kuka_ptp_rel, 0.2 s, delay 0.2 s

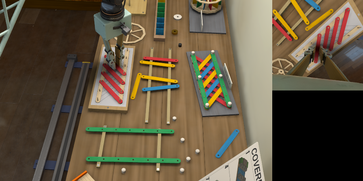R joints -65 47 97 0 36 114, 372 747 46, 0 0 -100, -76 -65 0, 17. Torso joints 154. Camera 554 -377 1079, -6 68 -73, 100 8 0

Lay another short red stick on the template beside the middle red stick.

GRIP(21.7)
